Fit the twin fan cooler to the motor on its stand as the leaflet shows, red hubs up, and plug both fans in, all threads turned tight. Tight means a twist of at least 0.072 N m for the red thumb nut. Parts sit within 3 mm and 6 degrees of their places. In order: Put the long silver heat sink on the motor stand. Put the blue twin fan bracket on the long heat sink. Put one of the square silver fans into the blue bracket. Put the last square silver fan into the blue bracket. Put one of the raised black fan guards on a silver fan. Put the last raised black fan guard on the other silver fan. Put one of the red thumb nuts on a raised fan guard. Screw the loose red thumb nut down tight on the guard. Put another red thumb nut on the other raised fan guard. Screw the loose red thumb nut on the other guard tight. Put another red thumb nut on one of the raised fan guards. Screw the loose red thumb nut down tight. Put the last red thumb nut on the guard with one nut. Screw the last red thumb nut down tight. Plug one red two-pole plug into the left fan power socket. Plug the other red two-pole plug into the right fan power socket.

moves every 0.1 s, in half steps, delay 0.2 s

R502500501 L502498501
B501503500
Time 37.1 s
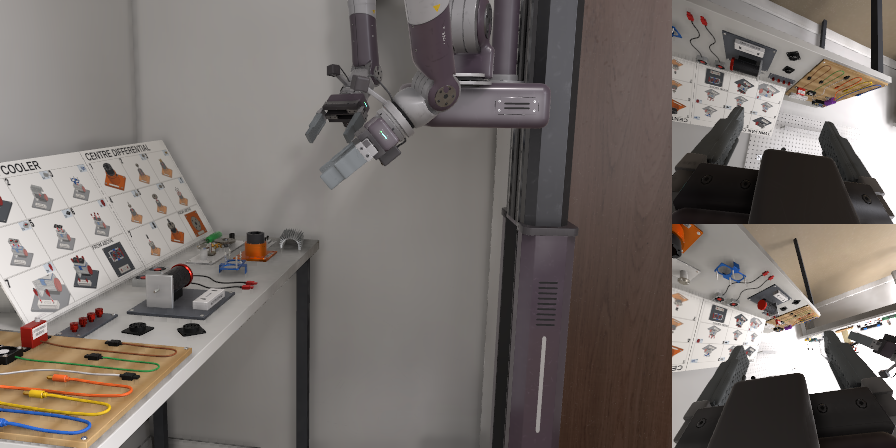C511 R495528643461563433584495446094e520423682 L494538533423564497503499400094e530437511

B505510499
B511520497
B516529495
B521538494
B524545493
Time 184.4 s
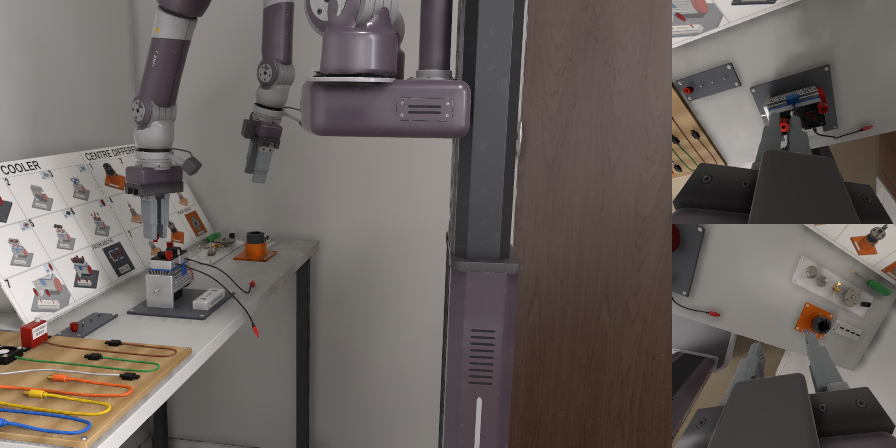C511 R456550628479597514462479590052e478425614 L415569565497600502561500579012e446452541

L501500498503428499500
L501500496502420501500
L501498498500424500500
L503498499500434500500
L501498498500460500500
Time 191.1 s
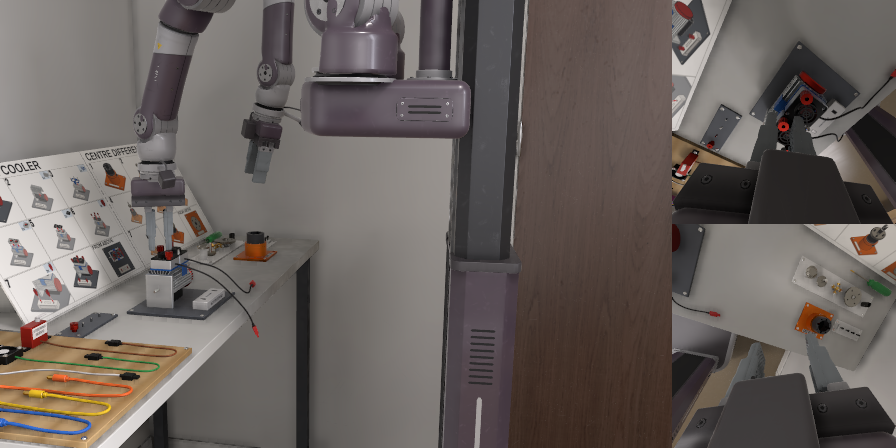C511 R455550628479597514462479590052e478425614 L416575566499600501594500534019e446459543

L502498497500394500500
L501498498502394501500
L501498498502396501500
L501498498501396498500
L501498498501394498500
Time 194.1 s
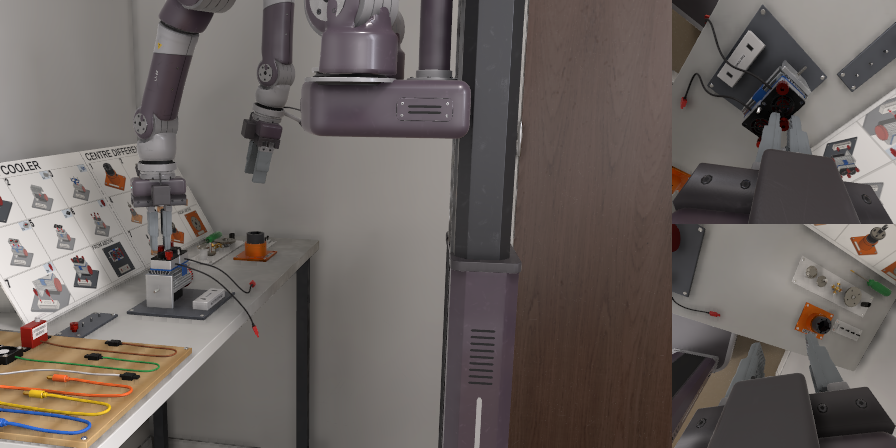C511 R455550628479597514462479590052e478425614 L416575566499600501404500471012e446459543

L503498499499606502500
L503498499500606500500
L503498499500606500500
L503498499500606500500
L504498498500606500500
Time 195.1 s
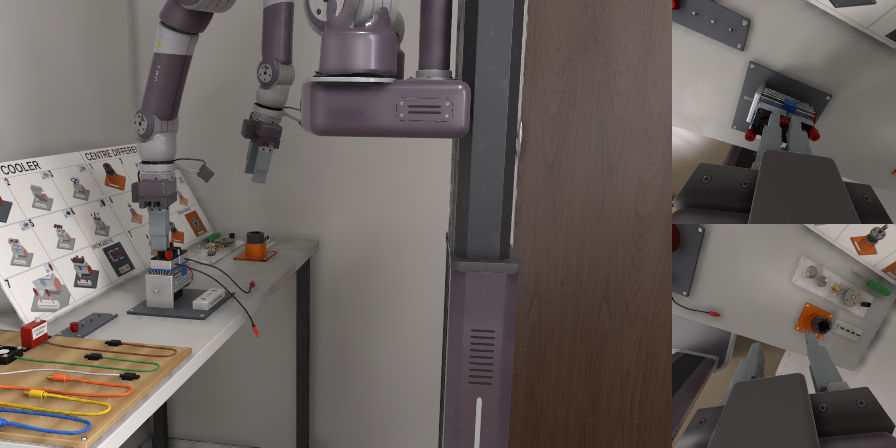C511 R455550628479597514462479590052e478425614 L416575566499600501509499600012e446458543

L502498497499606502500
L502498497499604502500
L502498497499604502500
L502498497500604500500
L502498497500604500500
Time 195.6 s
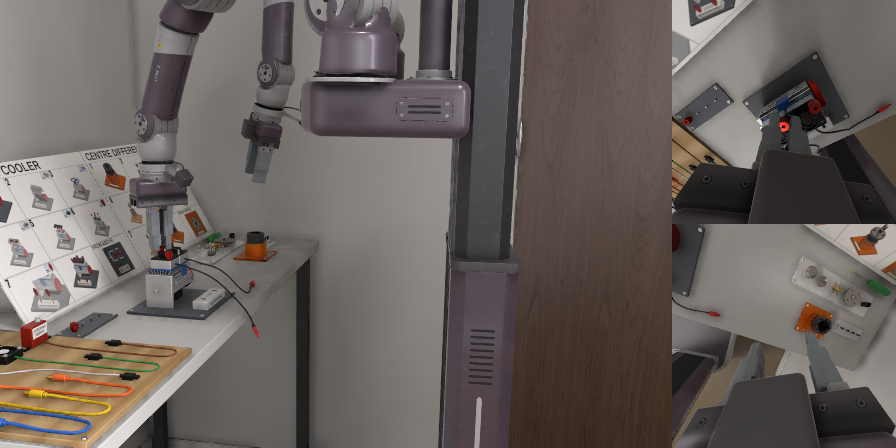C511 R456550628479597514462479590052e478425614 L416575566499600501588500548012e446458543

L502498497499604502500
L501498498499606502500
L501498498499604502500
L502498497499604502500
L501498498500604500500
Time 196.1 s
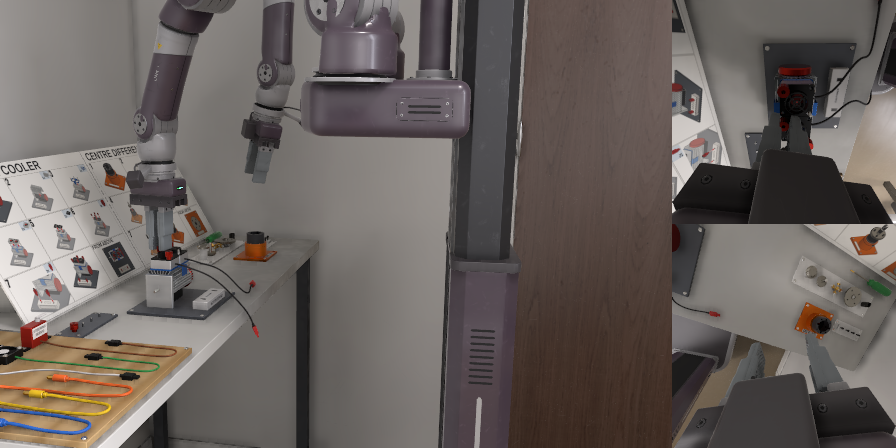C511 R455550628479597514462479590052e478425614 L416575566500600501589501454012e446459543

L501498498500606500500
L501498498502606501500
L501498498502604501500
L501498498501596503500
L501498498501582503510
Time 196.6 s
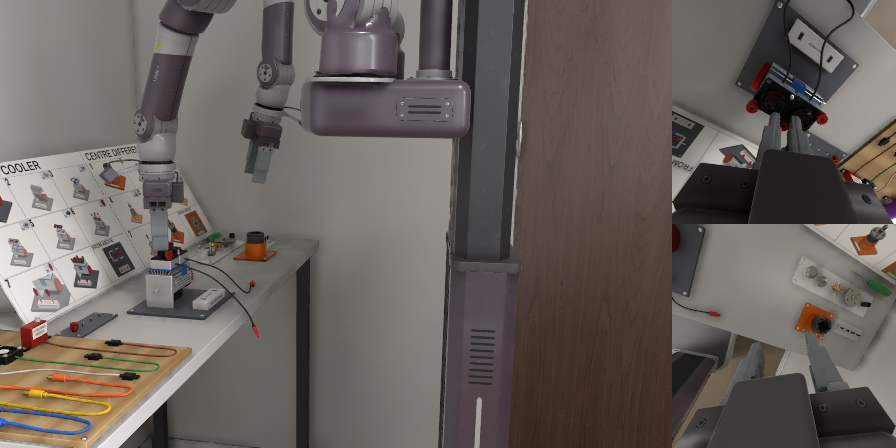C511 R455550628479597514462479590052e478425614 L416575566500600501511501401012e446459543

L501498498500548500507
L502498497500512500500
L501498498500468500500
L501498498500432500500
L501500498501410498500
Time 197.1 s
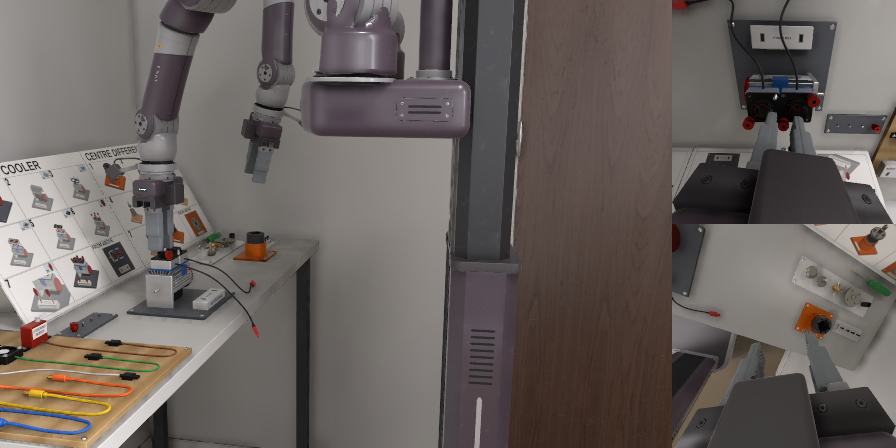C511 R455550628479597514462479590052e478425614 L416575566499600501468500405019e446459543

L501500498502398501500
L501498498500396500500
L504496498500398500500
L502498497500396500500
L501498498500394500500
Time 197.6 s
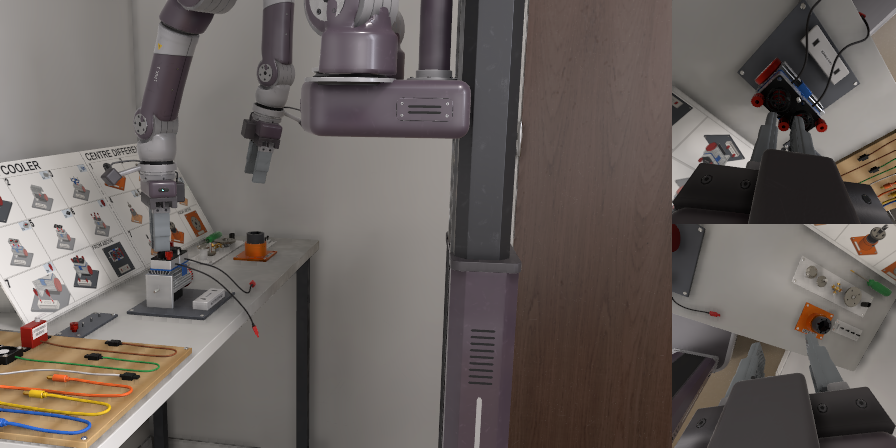C511 R455550628479597514462479590052e478425614 L416575566499600501551501414019e446459543

L501498498500394500500
L501498498502396501500
L501498498502394501500
L501498498501396498500
L503498499501394498500
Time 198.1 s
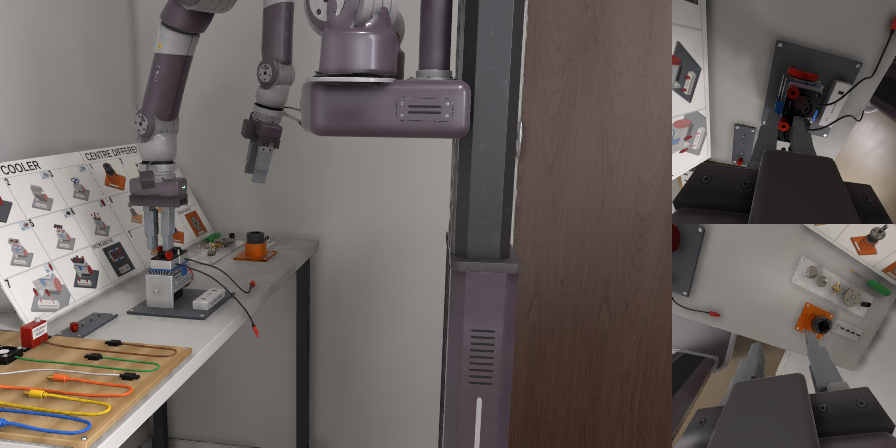C511 R455550628479597514462479590052e478425614 L416575566499600501600501495019e446459543

L502500497500394500500
L502498497500394500500
L501498498501396498500
L501498498501396498500
L501498498500398500500
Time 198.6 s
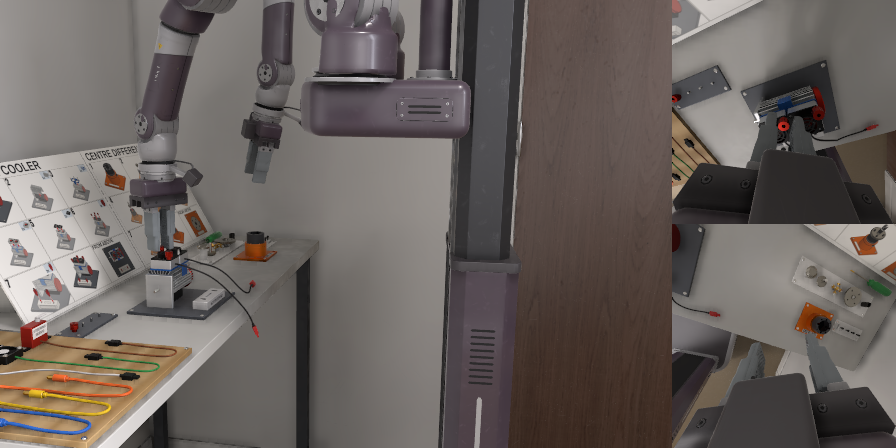C511 R455550628479597514462479590052e478425614 L416575566499600501559500581019e446459543

L501498498500396500500
L503498499502396501500
L503498499502396501500
L501498498500396500500
L502498497500396500500
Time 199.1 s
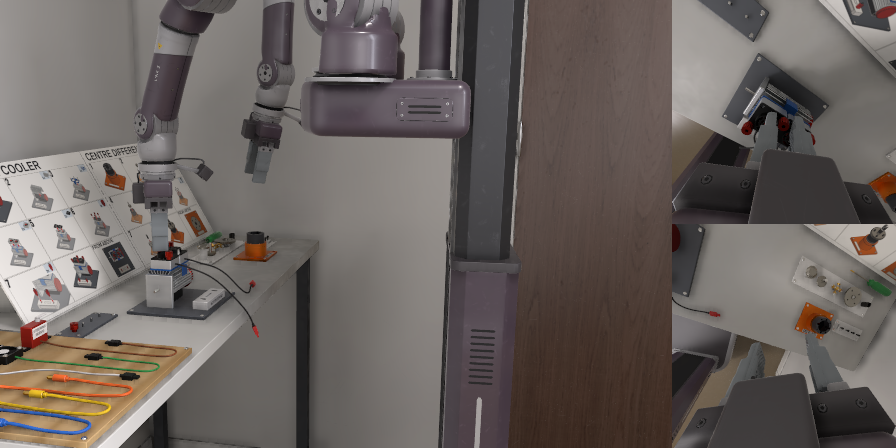C511 R455550628479597514462479590052e478425614 L416575566499600501466499594019e446459543

L502500497500394500500
L501498498501394498500
L501498498502394501500
L501498498502396501500
L501498498500398500500
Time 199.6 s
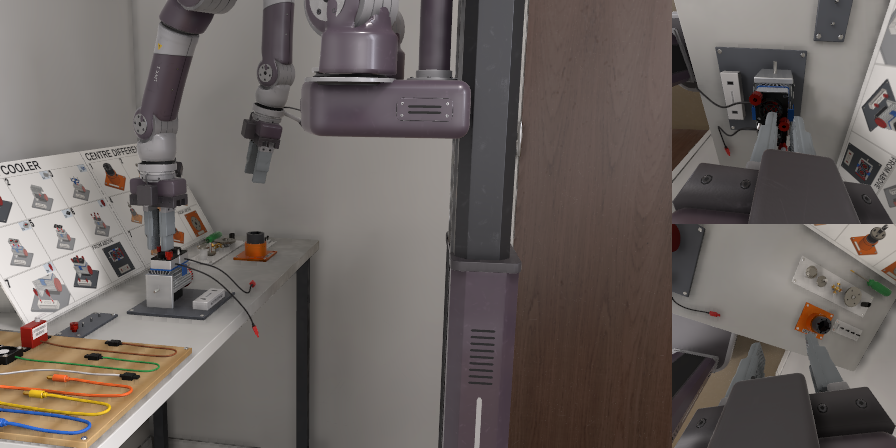C511 R455550628479597514462479590052e478425614 L416575566500600501403499524019e446459543

L501498498500406500500
L501498498500416500500
L502498497500450500500
L501498498500482500500
hold
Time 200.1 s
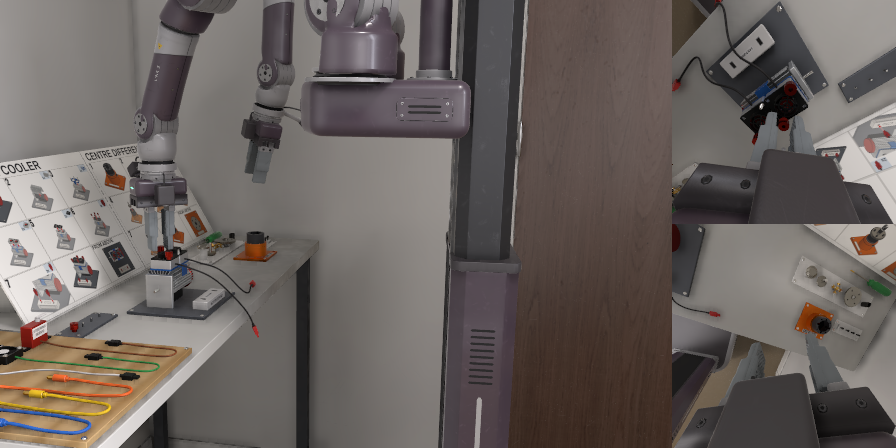C511 R455550628479597514462479590052e478425614 L416575566499600501418500443019e446459543

hold
L502498497502502501491
hold
L502500497500500500500
hold
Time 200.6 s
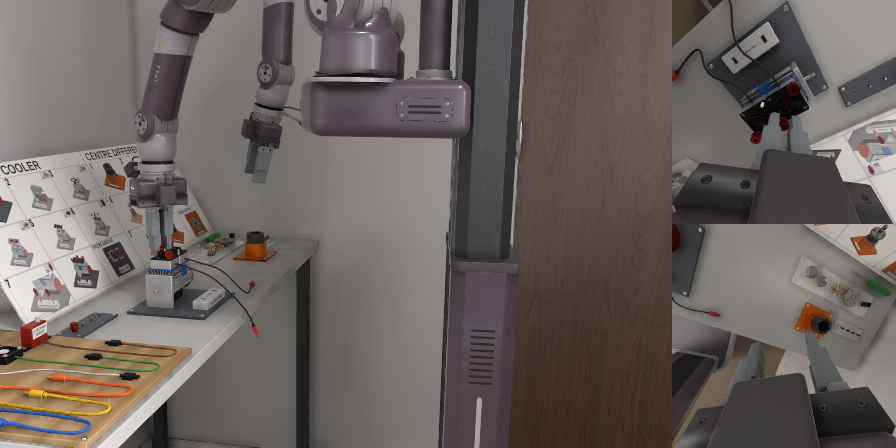C511 R455550628479597514462479590052e478425614 L416575566499600501419500441013e446459543

L504500498500506500494
L501500498500536500494
L501500498500568500494
L502500497500590500500
L502500497500602500500
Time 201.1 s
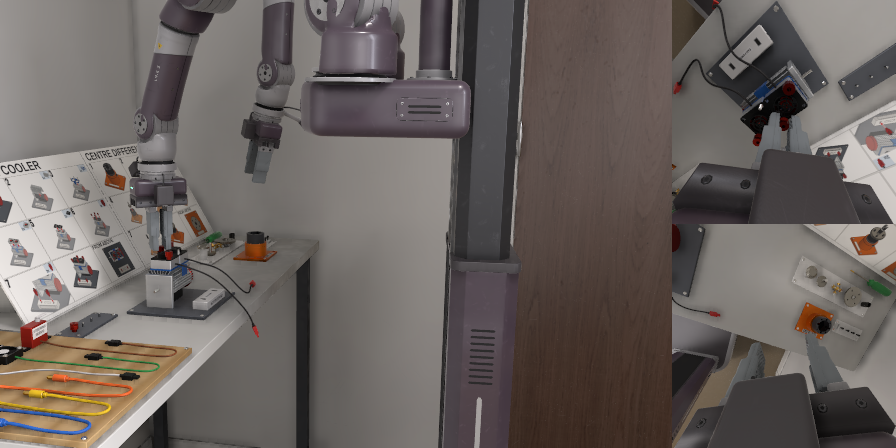C511 R455550628479597514462479590052e478425614 L416575566499600501410500456012e446459543

L502500497500606500500
L501500498499606502500
L501500498499604502500
L501500498500604500500
L501500498500606500500
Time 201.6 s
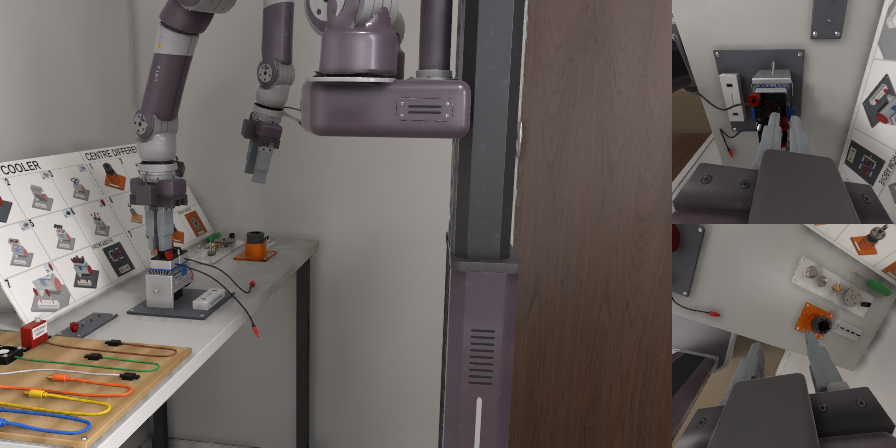C511 R455550628479597514462479590052e478425614 L416575566499600501412499547012e446459543

L501500498500604500500
L501500498500606500500
L501500498501604503500
L501500498501606503500
L501500498500604500500
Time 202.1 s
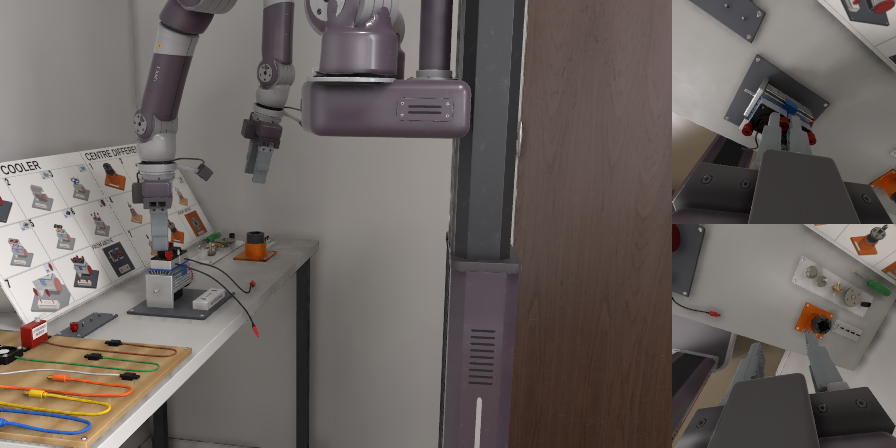C511 R456550628479597514462479590052e478425614 L416575566500600501490499599012e446459543

L501500498500606500500
L501500498499604502500
L501500498499606502500
L501500498499606502500
L501500498500604500500
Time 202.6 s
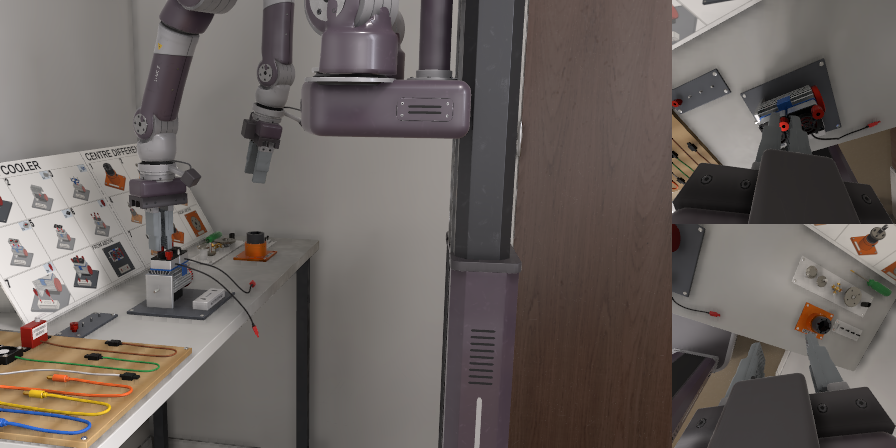C511 R455550628479597514462479590052e478425614 L416575566499600501577500564012e446459543

L501500498500604500500
L501500498499604502500
L501500498499604502500
L501500498502604501500
L501500498502606501500
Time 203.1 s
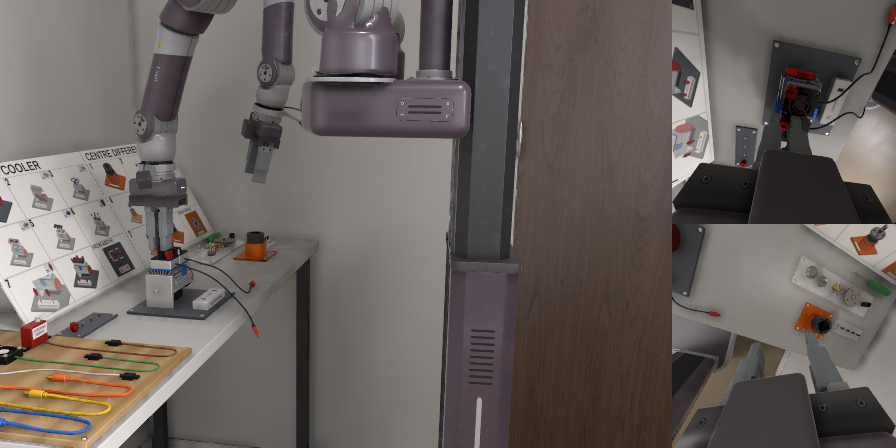C511 R456550628479597514462479590052e478425614 L416575566500600500596501472012e446459543

L503500499499606502500
L503500499499604502500
L501500498502606501500
L502500497502604501500
L503500499500596500500
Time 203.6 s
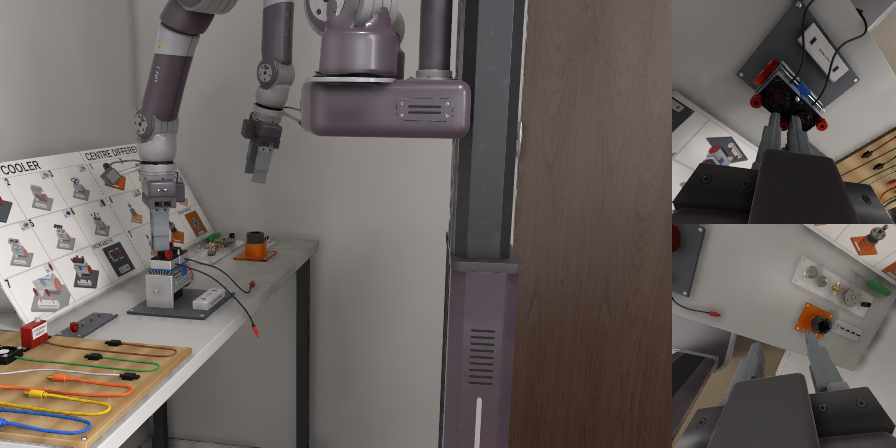C511 R455550628479597514462479590052e478425614 L416575566499600500530501405012e446459543

L503500499500582500510
L502498497500550500507
L501498498
hold
L501498498502494501500
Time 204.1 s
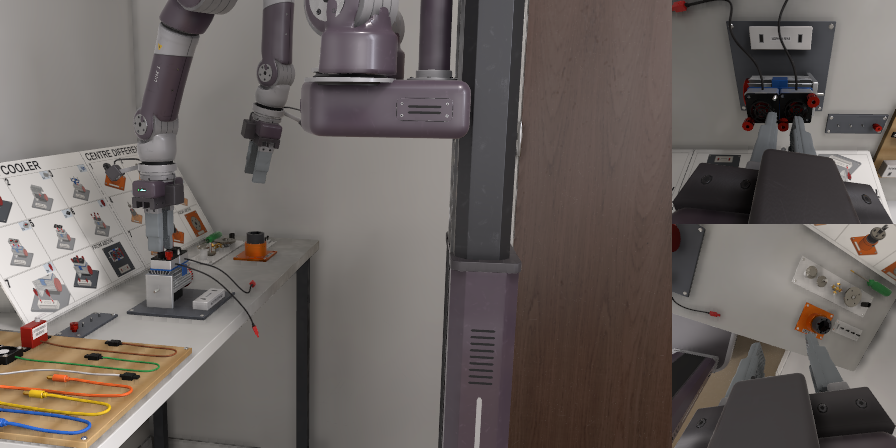C511 R455550628479597514462479590052e478425614 L416575566499600500462500407019e446459543

L502498497502464501500
L502498497500428500500
L501498498500404500500
L500498500500396500500
L503500499501390498500
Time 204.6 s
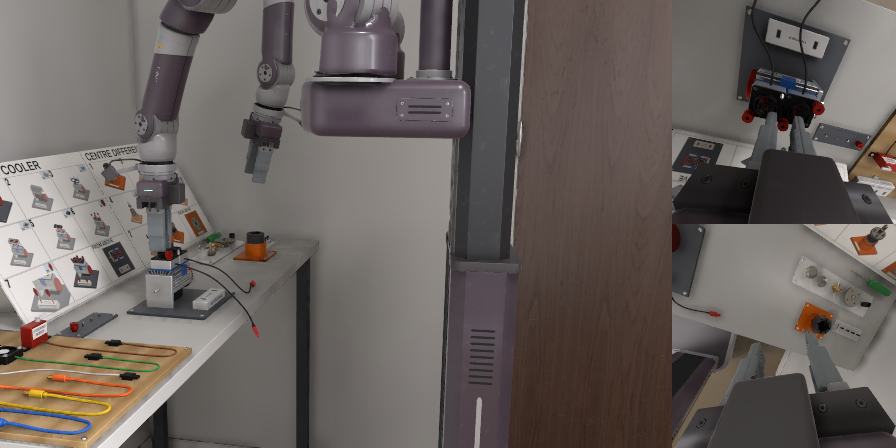C511 R455550628479597514462479590052e478425614 L416575566499600501497501400019e446459543

L504500498501390498500
L502498497500392500500
L501498498500392500500
L501498498500390500500
L501498498500390500500
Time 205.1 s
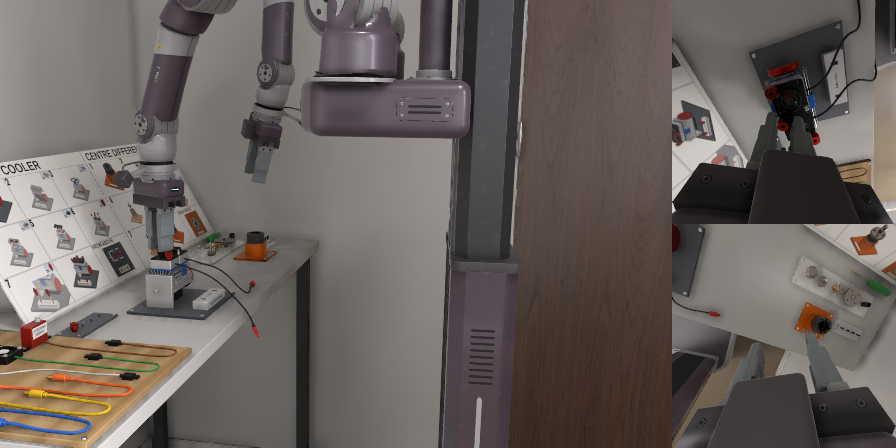C511 R455550628479597514462479590052e478425614 L416575566499600501584501445019e446459543

L501498498500390500500
L501498498500390500500
L501498498500390500500
L501498498501390498500
L502498497503390499500
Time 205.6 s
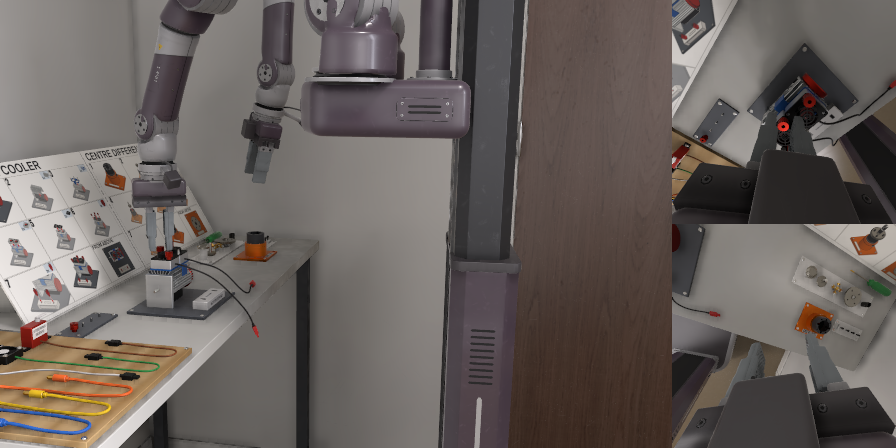C511 R455550628479597514462479590052e478425614 L416575566499600500590501543019e446459543

L502498497500390500500
L501498498500388500500
L501498498500390500500
L501498498500390500500
L501498498502390501500
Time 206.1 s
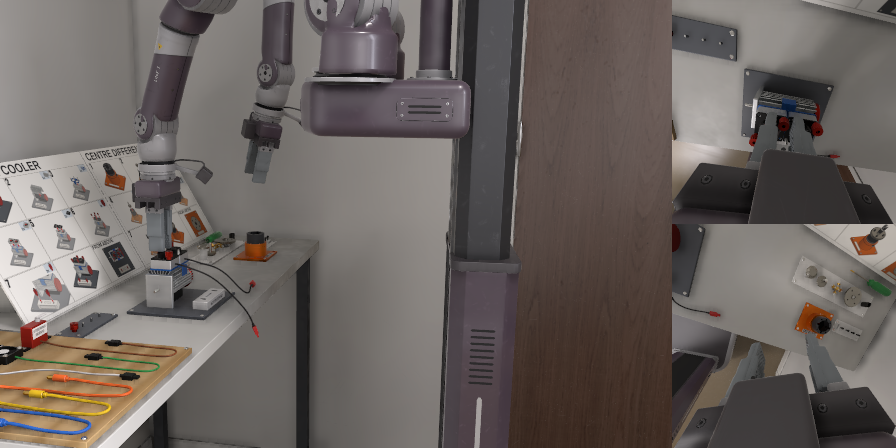C511 R455550628479597514462479590052e478425614 L416575566499600501509499600019e446459543

L503500499502390501500
L502500497501392498500
L501498498501390498500
L501498498500390500500
L503498499500390500500
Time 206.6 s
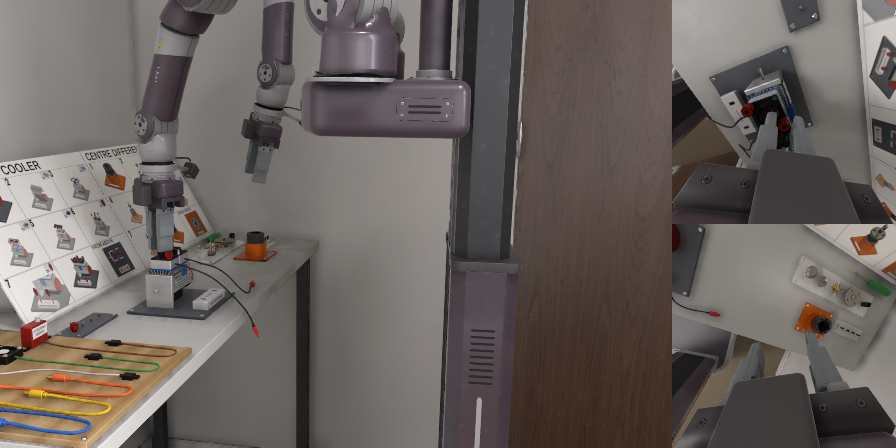C511 R456550628479597514462479590052e478425614 L416575566500600501419499559019e446459543

L503498499500394500500
L501498498500398500500
L502498497502412501500
L502498497502448501500
L501498498500482500500
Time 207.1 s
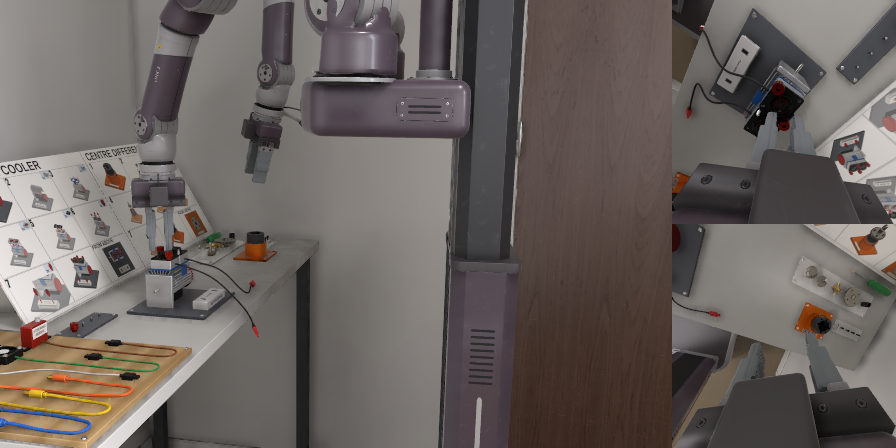C511 R456550628479597514462479590052e478425614 L416575566500600501406500466019e446459543

hold
hold
L501498498500502500491
hold
hold
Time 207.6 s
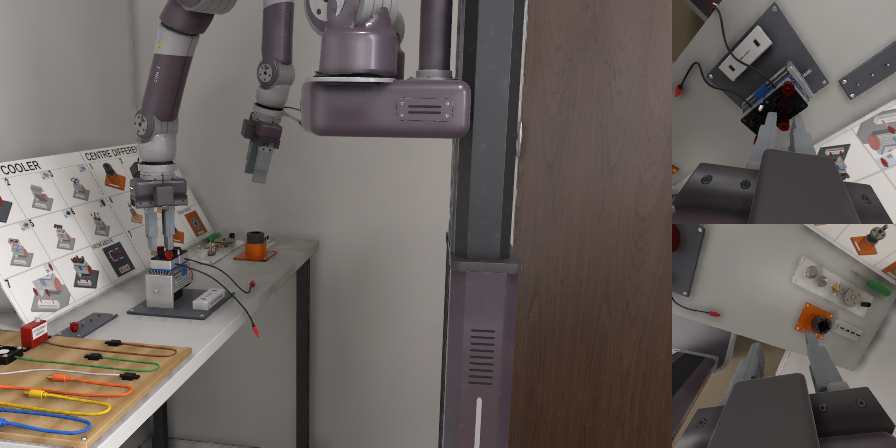C511 R455550628479597514462479590052e478425614 L416575566499600501412500452019e446459543

L502498497500500500497
L502498497500506500494
L502498497500536500494
L502498497500570500500
L502498497500594500500
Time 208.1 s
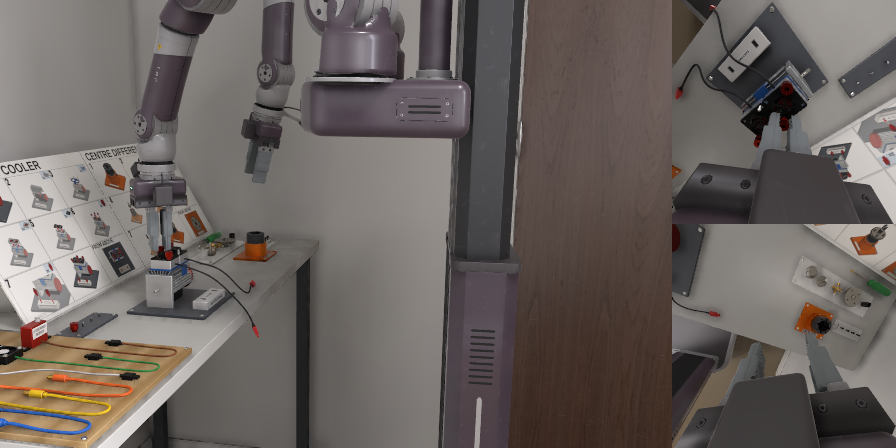C511 R455550628479597514462479590052e478425614 L416575566500600501410500457012e446459543

L502498497500604500500
L501498498500608500500
L501498498500610500500
L501498498502610501500
L501498498502610501500
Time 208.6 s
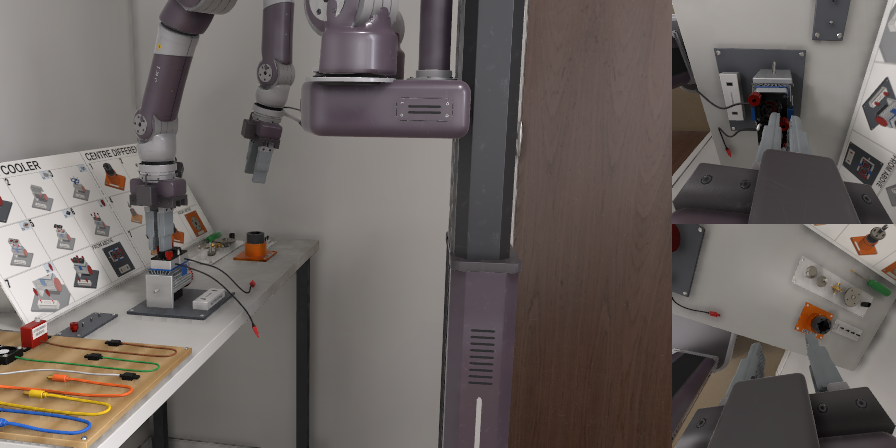C511 R455550628479597514462479590052e478425614 L416575566500600501411499545012e446459543

L501498498499608502500
L501498498499610502500
L501498498500610500500
L501498498500608500500
L501498498500608500500
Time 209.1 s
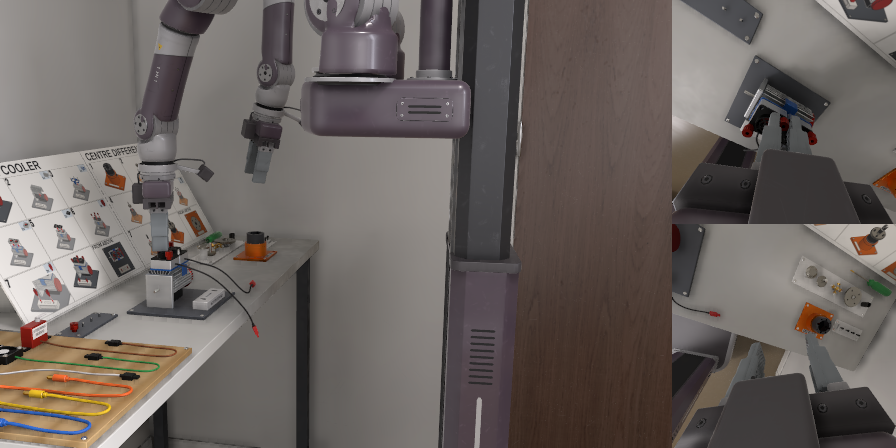C511 R455550628479597514462479590052e478425614 L416575566499600501493499600012e446459543

L501498498500610500500
L501498498502610501500
L501498498502610501500
Re501500498 L501498498499610502500e495496504
L501498498499610502500
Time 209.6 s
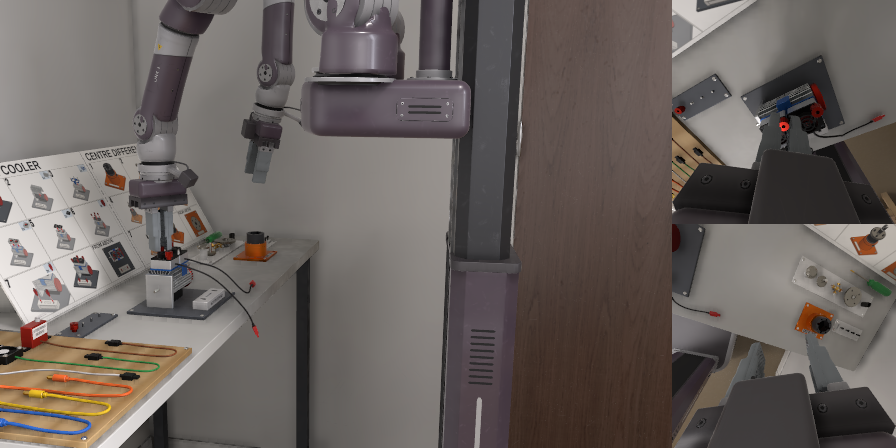C511 R455550628479597514462479590052e478425614 L416575566500600501581500558012e446459543

L501498498499610502500
L501498498502610501500
L503498499502610501500
L503498499499608502500
L501498498499610502500
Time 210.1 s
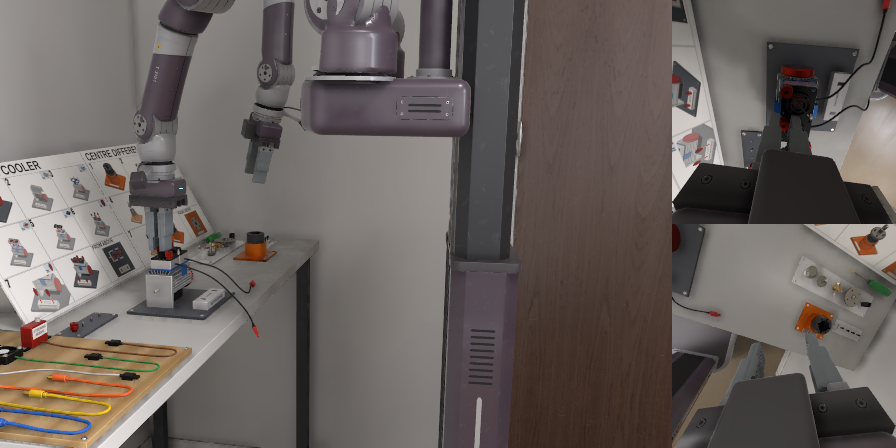C511 R455550628479597514462479590052e479425614 L416575566500600501592501461012e445459543

L501498498500606500500
L501498498500476500500
hold
hold
hold
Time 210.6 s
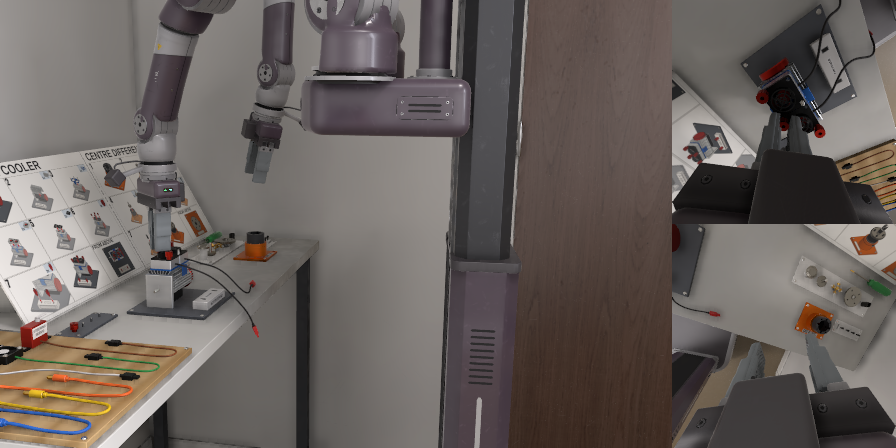C511 R456550628479597514462479590052e479425614 L416575566499600500568501426012e445459544

hold
L501498498500536500500
L501498498500564500510
L501498498500550500507
hold
hold
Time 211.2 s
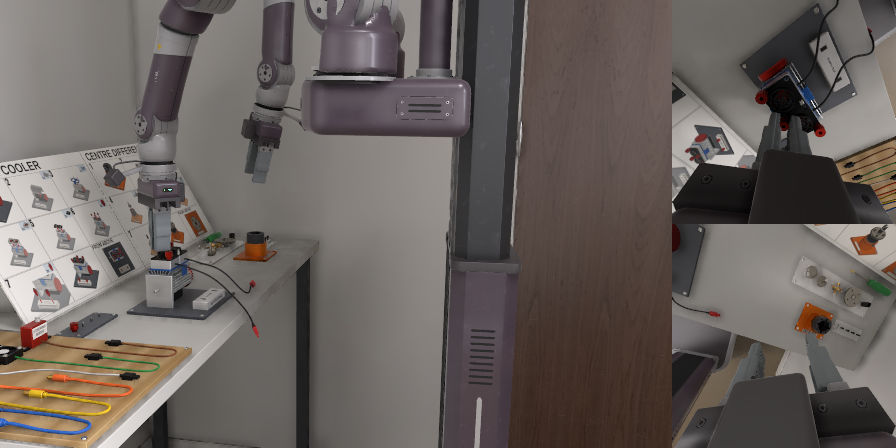C511 R456550628479597514462479590052e479425614 L416575566499600500551500414014e445459544

L502496497502500501500
L499478494502498504500
L495462490506492506500
L486468477509482508503
L478486464510472511504
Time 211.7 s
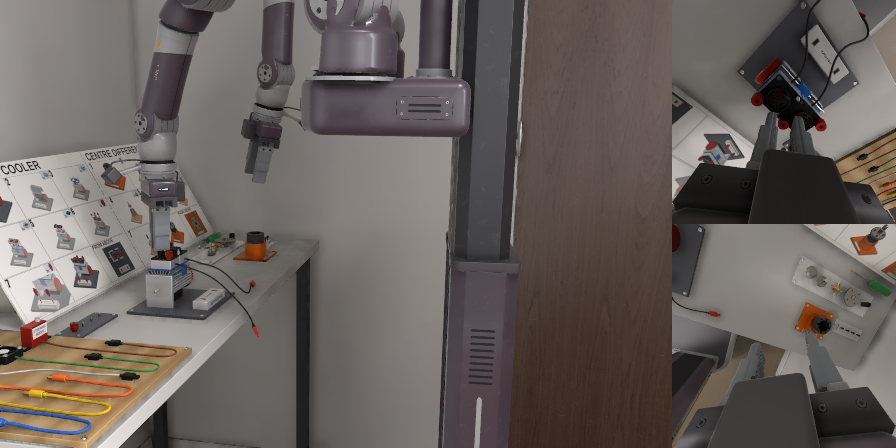C511 R455550628479597514462479590052e479425614 L416574566498600501544501410019e446457543

L474496459510468511500
L472498458511468512500
L472498458511468512500
L474498456511468512503
L472496458512468515500
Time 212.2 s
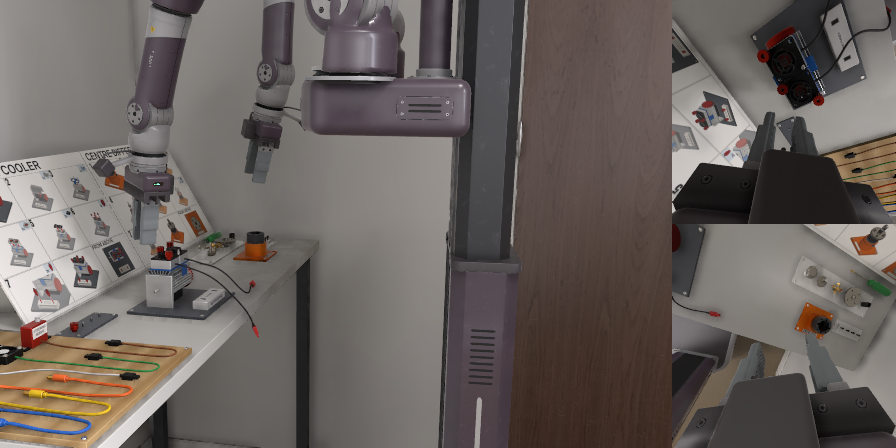C511 R455550628479597514462479590052e479425614 L410570557487599508564515424023e444451536

L474498456512468515500
Re501500498 L472498455513468513500e483498472
L472498455512468510500
L473502454509466501500
L476508453504464493500
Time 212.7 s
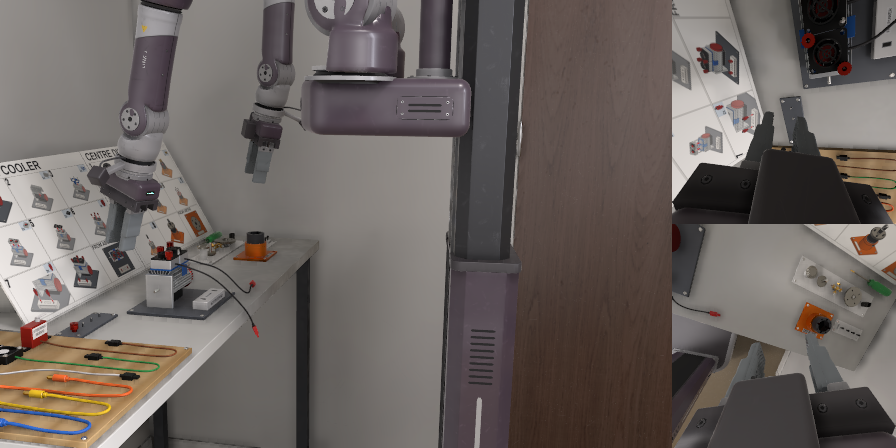C511 R456550628479597514462479590052e479425613 L402569546472595513580531449026e441450528

L479516455502466487500
L484522459499468483500
L486528460499470480500
L486534462499470480500
L487538465499468483500
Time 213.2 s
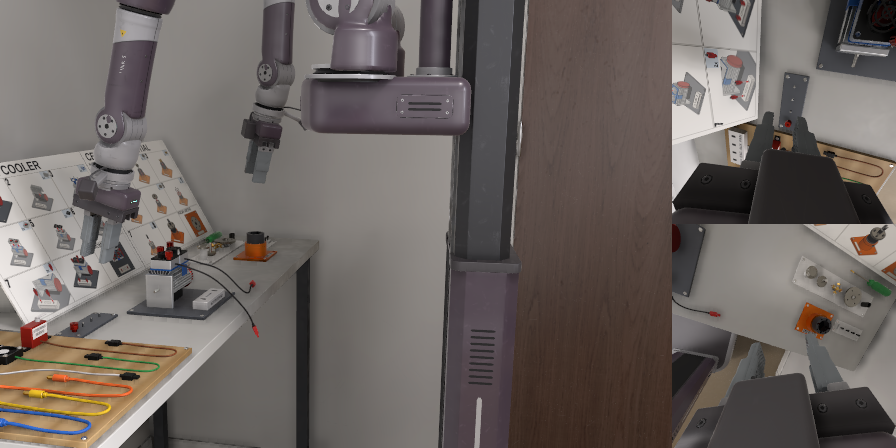C511 R455550628479597514462479590052e479425613 L396573535475597508594526478026e436454521

L489540466498468482500
L489540469498470482500
L489540469498472482500
L494530477499478487500
L497522483498484492500
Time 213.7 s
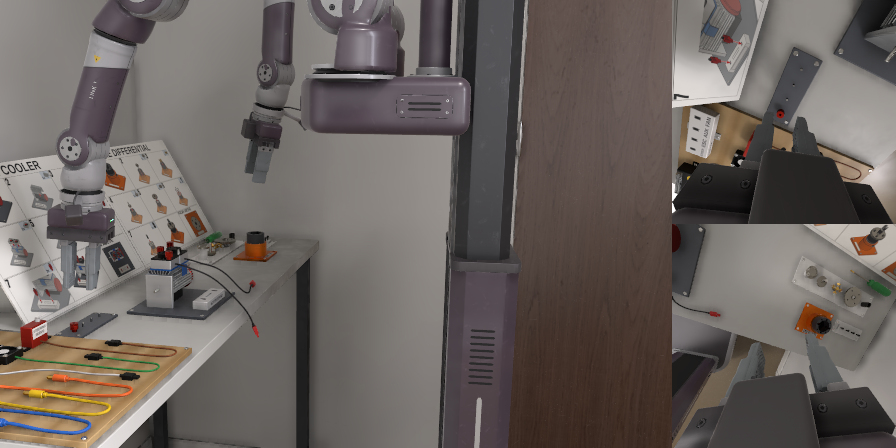C511 R455550628479597514462479590052e479425613 L392584526492600503600508506026e430467516

L498510492
hold
hold
hold
L501498498500498500500
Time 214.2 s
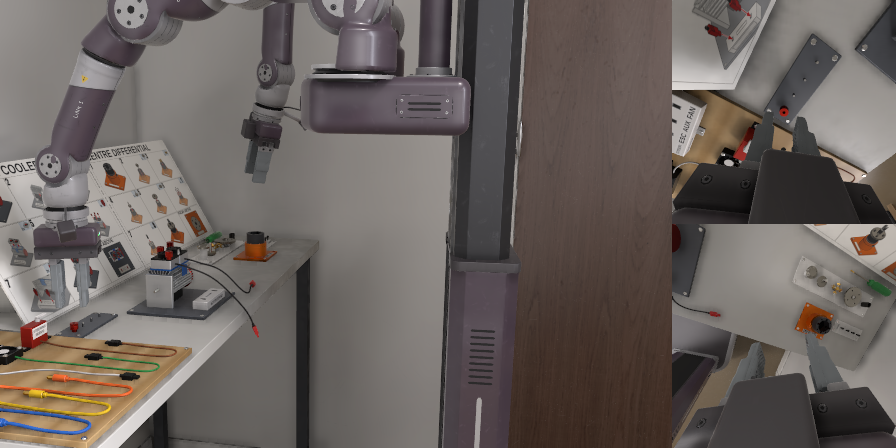C511 R455550628479597514462479590052e479425613 L390589522499600501598500518026e429474513

L501502498
L501520498
L502536501
L502542501
L500536500
